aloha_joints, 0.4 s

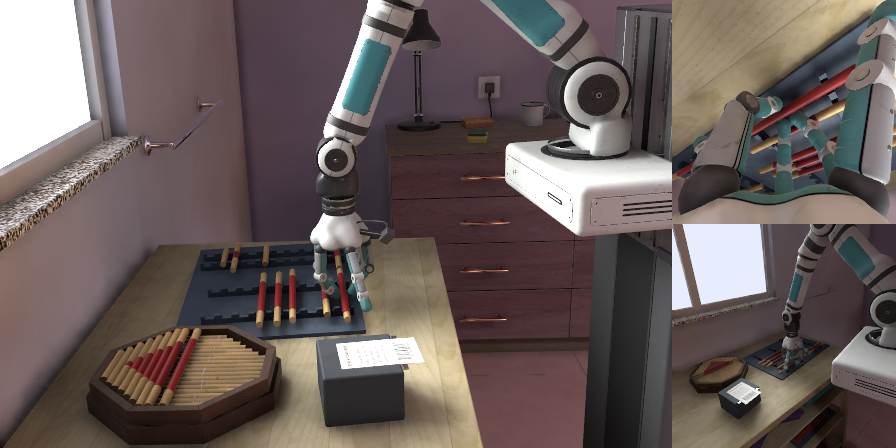R joints 8 36 122 1 22 -4, 485 -60 33, 0 0 -100, 100 -8 0, 18, tips 0 -17 147, 109 -35 133, 10 13 146, -10 14 147, -109 -35 133. Torso joints 713. Base. Camera 649 1249 588, -11 -94 -31, -99 13 -4
[0.143, 0.622, 2.127, 0.009, 0.391, -0.069, 0.11, 0.000, -0.017, 0.147, 0.109, -0.035, 0.133, 0.010, 0.013, 0.146, -0.010, 0.014, 0.147, -0.109, -0.035, 0.133, 0.713, 0.000, 0.000, 0.000]

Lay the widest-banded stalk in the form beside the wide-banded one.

[0.145, 0.625, 2.126, 0.009, 0.388, -0.071, 0.06, 0.000, -0.012, 0.147, 0.113, -0.036, 0.129, 0.008, 0.010, 0.147, -0.007, 0.010, 0.147, -0.113, -0.036, 0.129, 0.713, 0.000, 0.000, 0.000]
